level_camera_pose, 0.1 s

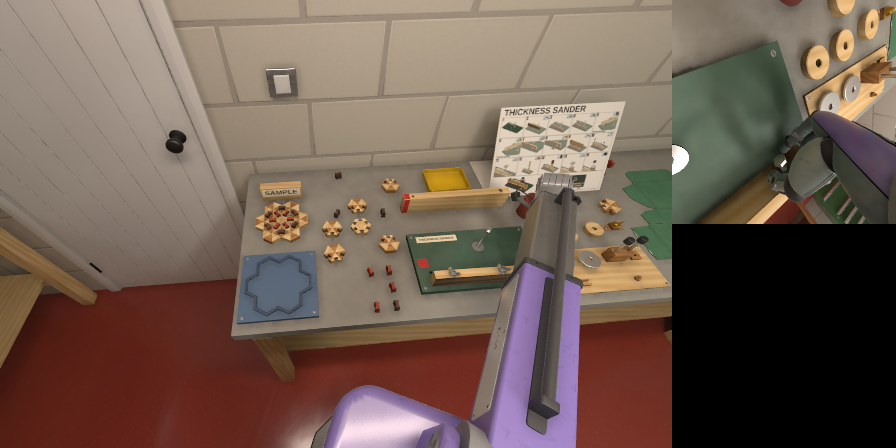R 546 784 462, -47 66 -58, 79 61 7, 12, tips 15 26 122, 16 70 123, 7 35 82, -8 31 76, -18 31 67. Base. Camera 831, 0 80 60, 100 0 0
R637696365453566442579561507012t500500500i500500500m500500500r500500500l500500500 B500500500

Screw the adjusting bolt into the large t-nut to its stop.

R637696365453566442578562507012t500502500i499502500m499501504r500500501l500501502
